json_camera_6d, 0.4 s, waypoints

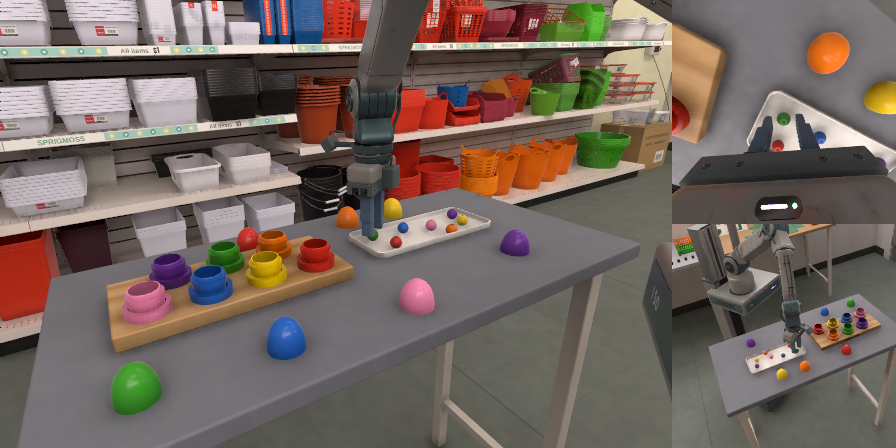R 67 3 745, 4 93 36, 46 -34 82, 32. Base. Camera 304, -4 -93 -36
{"arm": {"position": [0.067, 0.003, 0.745], "rotation": [-0.886, -0.137, 0.443, 0.462, -0.337, 0.820], "gripper": 0.032}, "base": [0.000, 0.000, 0.000]}

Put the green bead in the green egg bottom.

{"arm": {"position": [0.067, 0.011, 0.748], "rotation": [-0.886, -0.138, 0.443, 0.463, -0.338, 0.819], "gripper": 0.032}, "base": [0.000, 0.000, 0.000]}
